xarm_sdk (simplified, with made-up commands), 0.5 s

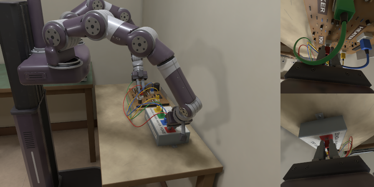R 491 -282 91, 0 63 -77, -100 -1 -1, 17. L 447 142 73, 2 -63 -78, 100 1 1, 17. Base. Camera 170 -1017 605, 21 88 -42, 98 -21 4
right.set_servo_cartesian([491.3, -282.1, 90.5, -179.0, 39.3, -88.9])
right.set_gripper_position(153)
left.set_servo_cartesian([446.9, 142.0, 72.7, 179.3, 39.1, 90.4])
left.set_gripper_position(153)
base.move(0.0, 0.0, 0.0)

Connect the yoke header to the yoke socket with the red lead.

right.set_servo_cartesian([490.5, -280.9, 76.7, -179.3, 39.2, -89.0])
right.set_gripper_position(0)
left.set_servo_cartesian([446.6, 141.8, 59.6, 179.4, 39.0, 90.5])
left.set_gripper_position(0)
base.move(-0.1, 0.0, 0.0)
